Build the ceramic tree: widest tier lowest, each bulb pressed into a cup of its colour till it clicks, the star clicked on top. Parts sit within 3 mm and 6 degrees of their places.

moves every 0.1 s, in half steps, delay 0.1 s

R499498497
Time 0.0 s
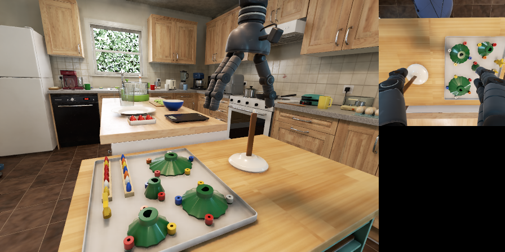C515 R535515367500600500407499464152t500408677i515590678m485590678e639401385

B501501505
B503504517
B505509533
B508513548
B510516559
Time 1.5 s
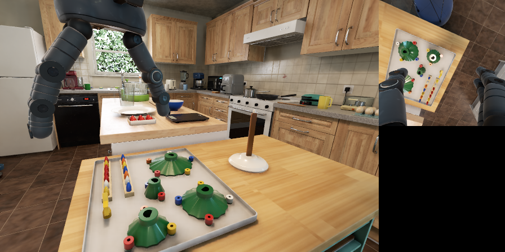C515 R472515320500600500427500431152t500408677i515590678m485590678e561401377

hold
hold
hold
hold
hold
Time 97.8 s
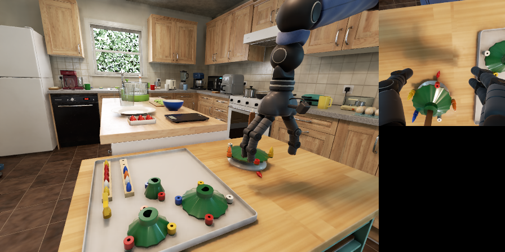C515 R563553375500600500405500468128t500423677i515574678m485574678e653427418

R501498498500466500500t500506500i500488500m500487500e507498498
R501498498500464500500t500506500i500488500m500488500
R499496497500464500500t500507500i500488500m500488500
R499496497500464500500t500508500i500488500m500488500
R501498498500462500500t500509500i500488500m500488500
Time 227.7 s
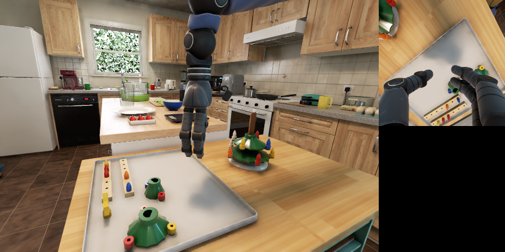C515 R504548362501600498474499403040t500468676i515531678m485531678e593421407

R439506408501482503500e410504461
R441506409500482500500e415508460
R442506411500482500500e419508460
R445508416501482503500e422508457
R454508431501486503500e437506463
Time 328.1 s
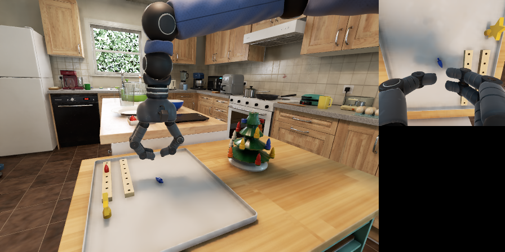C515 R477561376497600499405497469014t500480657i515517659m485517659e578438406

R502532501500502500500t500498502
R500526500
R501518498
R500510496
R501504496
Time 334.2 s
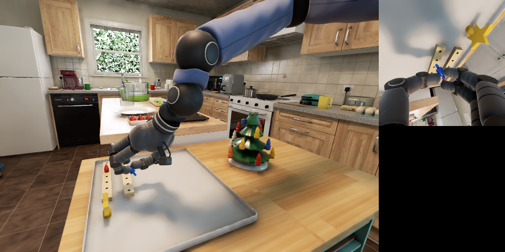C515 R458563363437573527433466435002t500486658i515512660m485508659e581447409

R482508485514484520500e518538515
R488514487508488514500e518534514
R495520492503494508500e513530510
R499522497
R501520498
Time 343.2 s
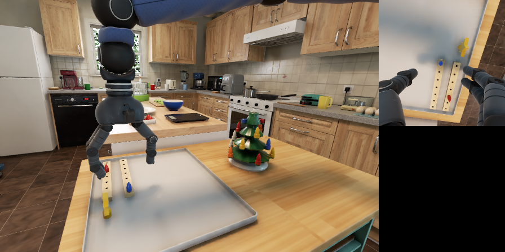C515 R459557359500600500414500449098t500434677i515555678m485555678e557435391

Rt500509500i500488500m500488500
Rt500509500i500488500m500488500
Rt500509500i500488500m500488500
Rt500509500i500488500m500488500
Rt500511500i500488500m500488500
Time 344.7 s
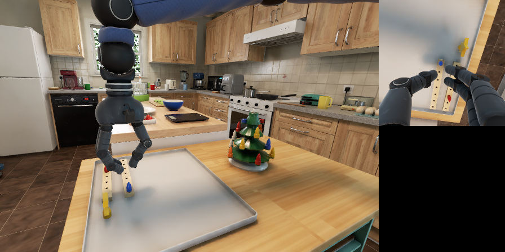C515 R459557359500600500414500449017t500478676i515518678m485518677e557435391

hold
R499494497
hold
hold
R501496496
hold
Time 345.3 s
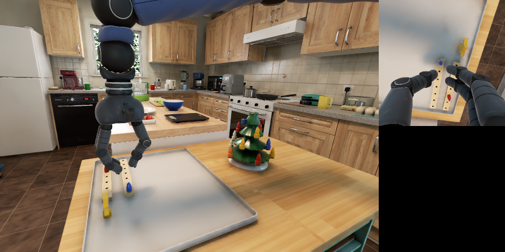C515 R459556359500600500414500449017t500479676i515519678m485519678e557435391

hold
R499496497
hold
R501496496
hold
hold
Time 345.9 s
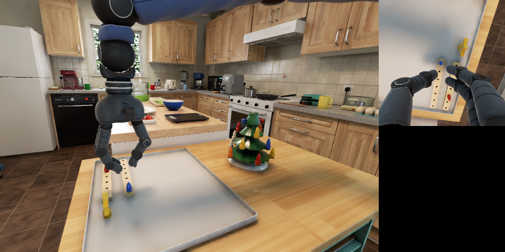C515 R459556359500600500414500449017t500479676i515519678m485519678e557435392

R501498498
R503500499
R503500499497500501500
hold
R501498496
R501498496
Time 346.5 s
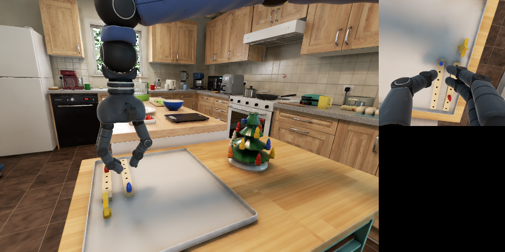C515 R460556360499600498414498449017t500479676i515519678m485519678e558435393

hold
R503498499
R503500499499500502500
hold
R503498497
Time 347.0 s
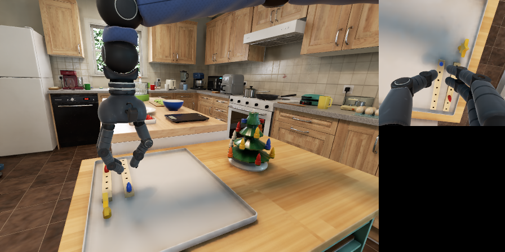C515 R460557360498600498414498449017t500479676i515519678m485519678e559436393

R503498497498500499500
hold
R501500498
hold
R501500496
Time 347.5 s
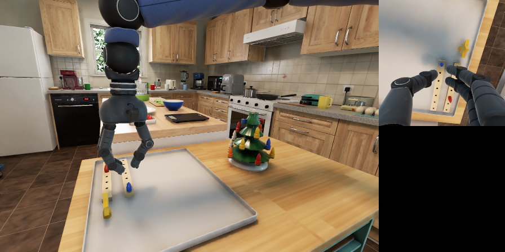C515 R460557360499600497414497449017t500479676i515519678m485519678e560436394

hold
R501500498
R501500498
R501504498
R500510496
R500518496
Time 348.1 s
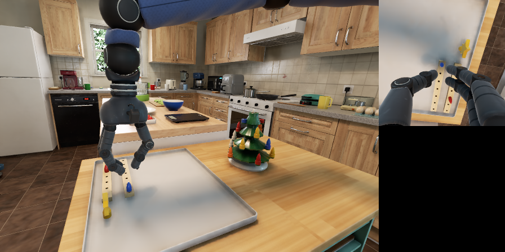C515 R461558360499600497414497449017t500479676i515519678m485519678e560437394

R499522497e496514500
R501518498
R499510497
R499504497
R501500498
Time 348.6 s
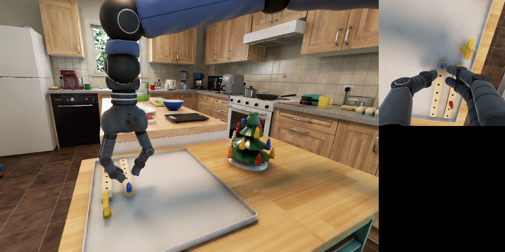C515 R460563359499600497414497449017t500479676i515519678m485519678e559440394

hold
hold
hold
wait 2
R499504497
R499514497
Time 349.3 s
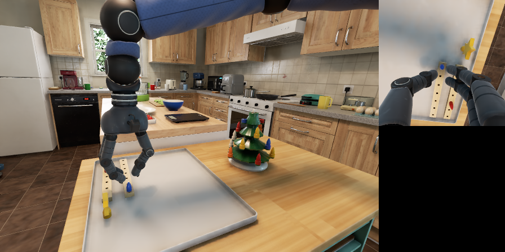C515 R460564360499600497414497449017t500479676i515519678m485519678e559440394

R500522500
R500526500t500504500i500496500m500497500
R501524498m500496500
R501518496t500505500i500495500m500496500
Rt500504500i500495500m500496500
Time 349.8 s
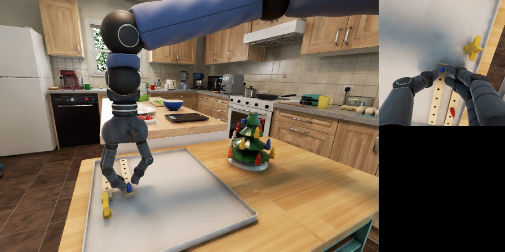C515 R460570360499600497414497449010t500483676i515516678m485516678e558444394

R501500498t500504500i500495500m500496500
Rt500504500i500495500m500496500
Rt500499500i500500499m500496500
Rt500499500i500500499m500496500
Rm500496501
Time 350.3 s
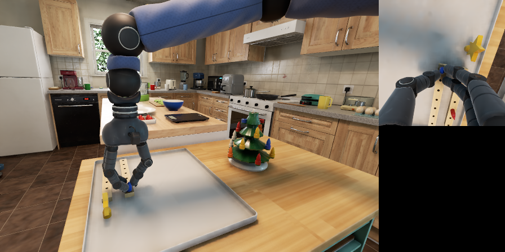C515 R460570360499600497414497449004t500485677i515514678m485510678e558445394

Rt500503499i500498500m500500499
Rt500507498i500495499m500498499
Rt500508497i500494498m500498498
Rt500504498m500499499
Rt500504498i500493497m500498499
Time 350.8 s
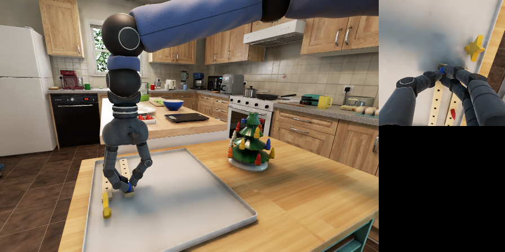C515 R460570360499600497414497449000t500488676i515514678m485507677e558445395

R498498495t500504499
R498496495i500493498
R500488496
R499478497t500505498
R499466497i500492497m500499500e506482500
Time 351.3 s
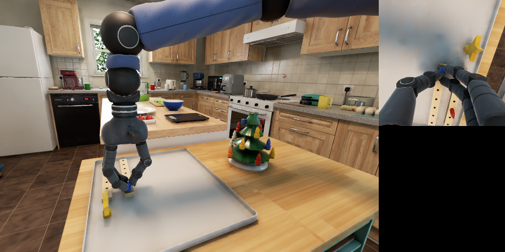C515 R460568360499600497414497449000t500488676i515513678m485506676e558444394

R501456498e507474498
R509436504500498500500t500506498e516462502
R522420511500496500500m500499500e529452507
R548426525500492500500i500491497e553454523
R575444540501488498500t500506497i500490496m500498499e569462533
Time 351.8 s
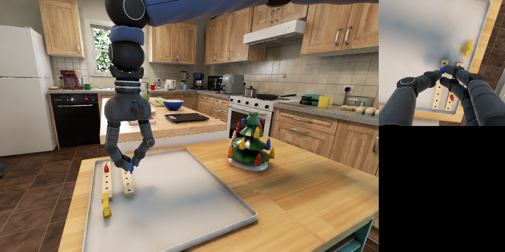C515 R465552363498600497416497446000t500488676i515513678m485505676e566432397

R589456552501486496500t500507497e580466537
R591460553501484496500i500489496m500498499e583468534
R588464549501484496500t500508497e584472533
R590462550501484496500e587472530
R590462550501486496500e588476528
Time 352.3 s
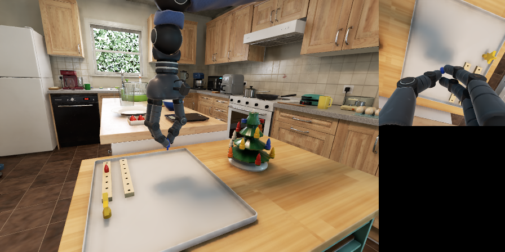C515 R489542377499600499424499435000t500489676i515513679m485504675e590422406

R592462551501486496500e591476525
R590462550501484498500e591476520
R590464550501484496500e592478516
R590464550503486497500e592478512
R588462549503486497500t500507497i500488495m500498500
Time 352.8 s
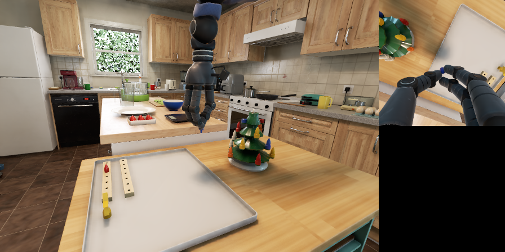C515 R514532392500600500434500425000t500489676i515513679m485504675e616415411

R590460550501484496500
R592462551501484496500
R589462552503486499500e596488501
R586464548503486499500e592484495
R574468542503488497500e572470485
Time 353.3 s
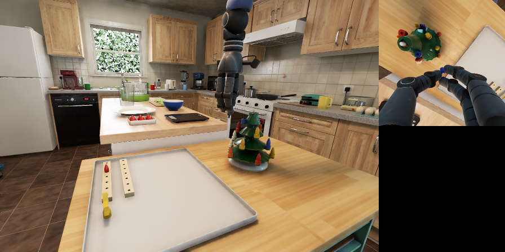C515 R539523406501600502446502416000t500489676i515513679m485503676e643411412

R561476532501490496500e551470483
R544486524501492496500e540486492
R532496517501494498500e530504499
R518510509e516512504
R507520503
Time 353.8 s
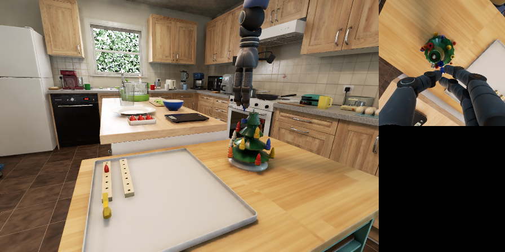C515 R550521413502600503452503413000t500489676i515513679m485503676e654408410

R501518498503500499500
R500512496
hold
hold
hold
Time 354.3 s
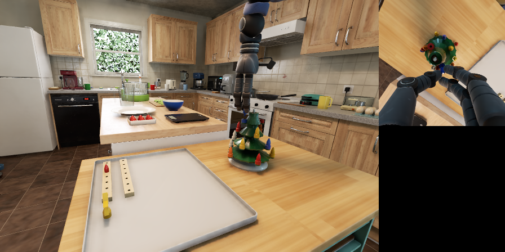C515 R551524413502600503452504413000t500489676i515513679m485503676e653410411

hold
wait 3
R501500498497500501500
R500502500494500500500i500487494m500499499
R501506503489500500500
R501508503487500499500
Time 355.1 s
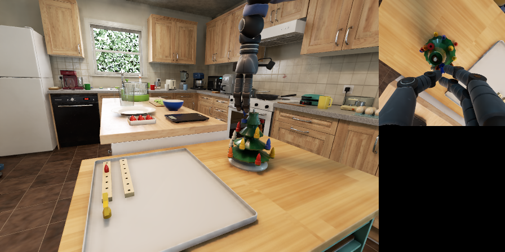C515 R550525414502600499452500413000t500489676i515513678m485503676e654411412

R502506501489500500500
R500502500493500502500
hold
R501498496
R499500497
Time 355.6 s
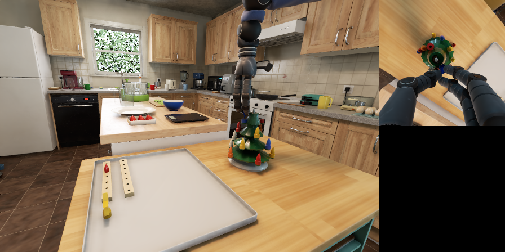C515 R551527414501600493452495413000t500489676i515513678m485503676e655413412

R497504497
R499506497
hold
hold
R500500496
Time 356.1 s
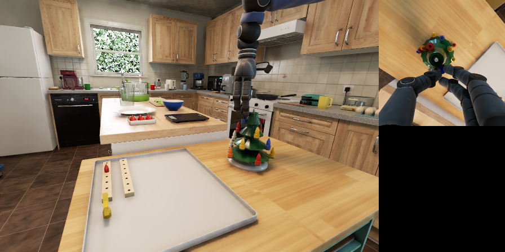C515 R551528414501600493452495413000t500489676i515513678m485503676e654414413

hold
hold
hold
R501502498t500512495i500483493m500495498
R501506498t500518491i500479490m500490495
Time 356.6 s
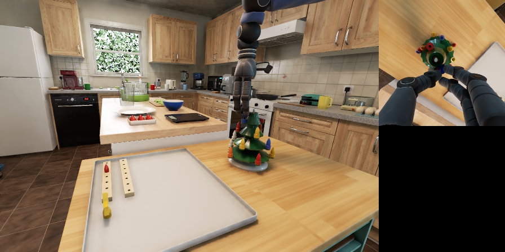C515 R551528414501600493452495413000t500489676i515512678m485503675e654414413

R501510496t500519491i500478490
R501514496
R501520496
R503524497t500517492e496510505
R503528497t500520490i500481492
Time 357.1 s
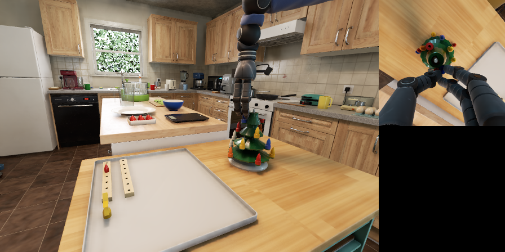C515 R551530414501600493452495413000t500490675i515513678m485501674e654415413

R503530497
hold
Rt500514493i500485495m500494497
R501516496t500505498i500494499m500498499
R501508496t500499500i500500501m500501500
R500500496t500498500i500502500m500502500
R500494496t500497500i500503500m500503500
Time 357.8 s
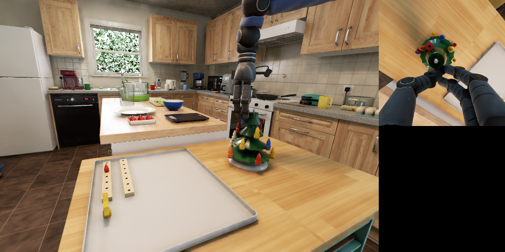C515 R551531414502600493452494413000t500489675i515515678m485502675e654415413

Rt500496500i500504500m500504500
R500494496t500491501i500506500m500513502
Rt500492501m500514503
Rt500495501i500501500m500512503
hold
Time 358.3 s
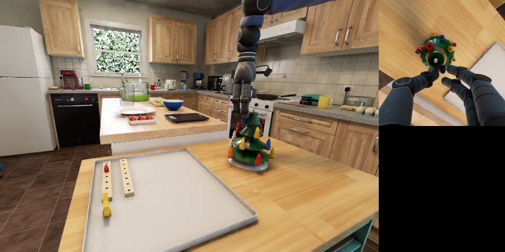C515 R551531414501600493452495413015t500480676i515521678m485514677e654415413

Ri500498500m500503501
hold
Rm500501500
Rm500501500
hold
R500496496
R500486496
R499474497
R490458494500498500500
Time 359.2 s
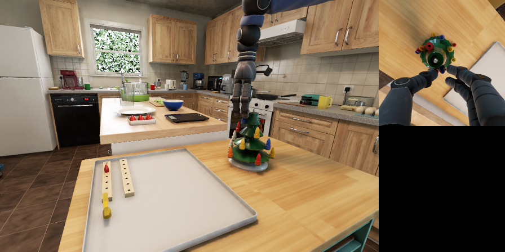C515 R551529414501600493452495413017t500479676i515520678m485519678e654414413

R474452490500492500500e476476491
R443476480501482498500e438476493
R414508473501474498500e408488499
R401528468500470500500e390502500
R398530469502470501500e396506498
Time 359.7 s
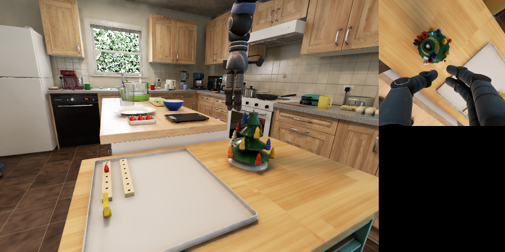C515 R536525410503600494465495406017t500479676i515520678m485519678e636409411

R401528468501470503500e397508494
R403528467501470503500e399510491
R403528467501470503500e398512486
R401528468501470503500e398512482
R400528470501470503500
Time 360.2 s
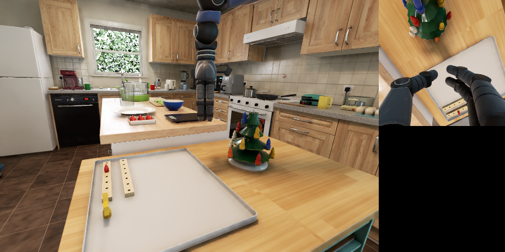C515 R510533402504600495493495400017t500479676i515520678m485519678e606410407

R403528469501470503500
R403528469501470503500
R403528469501470503500e402522466
R401528468501468503500e402520460
R401528468501468503500e403524458
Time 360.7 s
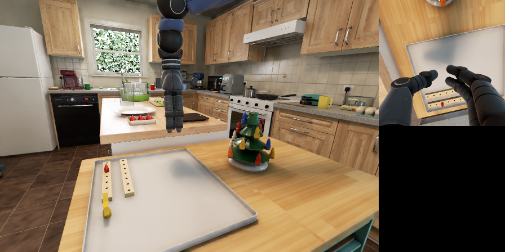C515 R483542394505600496522495402017t500479676i515520678m485519678e578415397

R401526468500470504500e406526455
R403528469501470503500
R403528469501470503500
R401528468501470503500
R406528470503472503500e415552448
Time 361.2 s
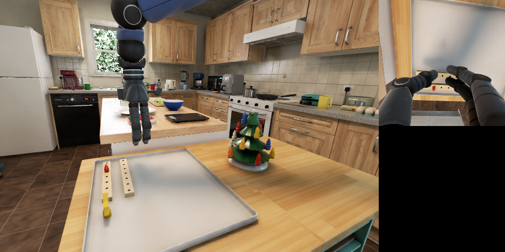C515 R456550386505600497549495413017t500479676i515520678m485519678e552422382

R412526472501474503500e423560451
R431522478501478503500e437554458
R449518482501484503500e452536462
R464516488501488503500e464530471
R474520490501492503500e472538483
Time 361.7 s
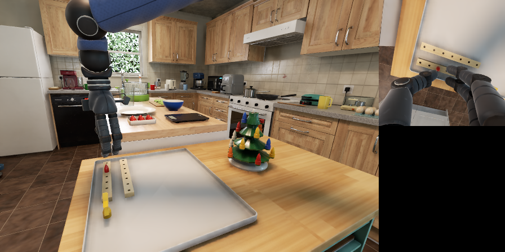C515 R436557381504600498566496425017t500479676i515519678m485519678e537432371

R486522492501496503500e482540495
R495522496e490538503
R501518498e492532503
R501512496500500500500
hold
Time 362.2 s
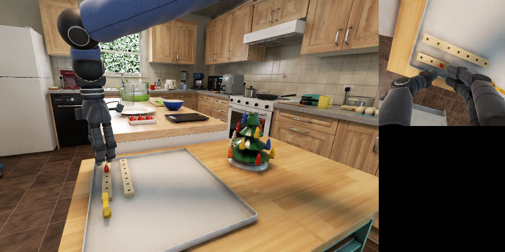C515 R433563380503600499568497427017t500479676i515520678m485519678e536439372

hold
hold
R501498498
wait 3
R501504498
R502514501
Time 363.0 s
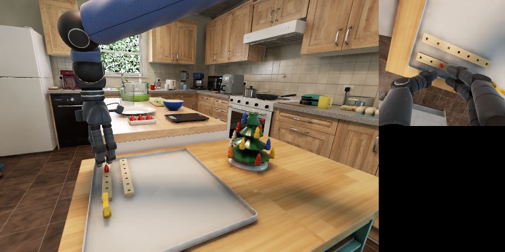C515 R433563380503600499568497427017t500479676i515520678m485519678e536439372

R501522503
R502526501t500503500i500496500m500496500
R501522498t500504500
R501516498i500495500m500495500
Rt500504500i500495500m500495500
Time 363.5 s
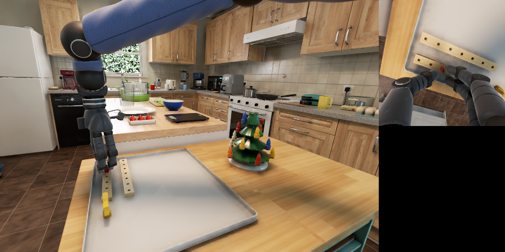C515 R434570381503600498568497427011t500482676i515516678m485516678e535444372

Rt500504500i500495500m500495500
Rt500504500i500495500m500495500
Rt500499500i500499500m500495500
Rm500495500
Rt500503499i500496498m500499499
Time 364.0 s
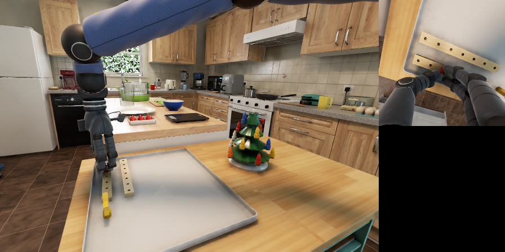C515 R434570381503600499568497427004t500485676i515513679m485509678e535444372

Rt500508498i500493498m500497498
Ri500494498
Rt500506498i500494498
Ri500492497
Rt500505498m500499500
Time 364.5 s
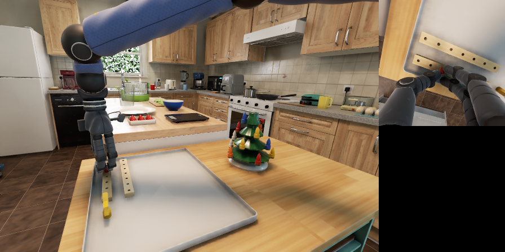C515 R434570381503600499568497427000t500487676i515512678m485506676e535444372

R501490496t500506498
R501480496i500491497
R501468498m500499500
R503456499m500498499
R511436500500496500500t500507497i500490496
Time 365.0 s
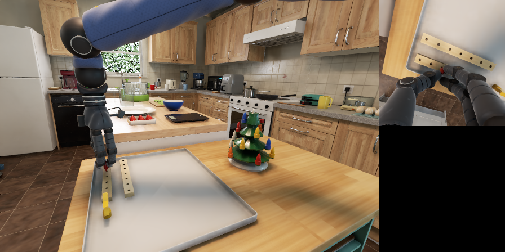C515 R434564381503600499568497427000t500488676i515512679m485505676e536440373

R525422501500492500500
R555426508500482500500
R586444512500470500500i500489496m500499500
R603456516500464500500t500508497m500498500e580434548
R608462516500464500500
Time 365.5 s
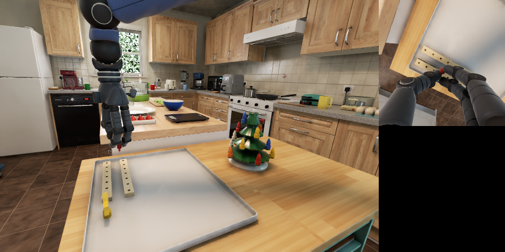C515 R451548384502600500581498442000t500488676i515512679m485504676e553422382

R606464515498464499500
R606466515498462499500
R605466517498462499500i500488495
R606466515499464497500e592470540
R606464513499464497500e595482543
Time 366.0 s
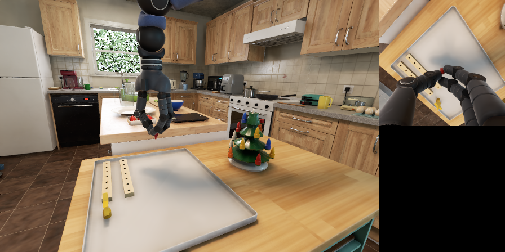C515 R479539388501600501596499473000t500488676i515512679m485503676e579408394

R606464515500462500500
R606464515500462500500
R604464515499464497500e602498535
R606464515499464497500e607504535
R605466517499464497500
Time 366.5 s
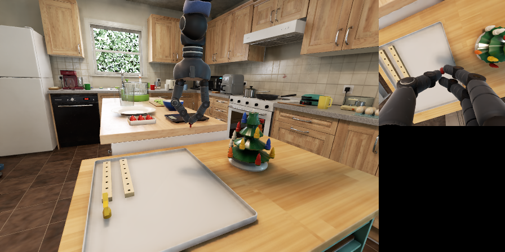C515 R508530393500600501600500507000t500488676i515512679m485503676e609403404

R603462516498462499500
R604464515498464499500
R606466515499464497500
R604464515499464497500e606484498
R605464517498464499500e608488493
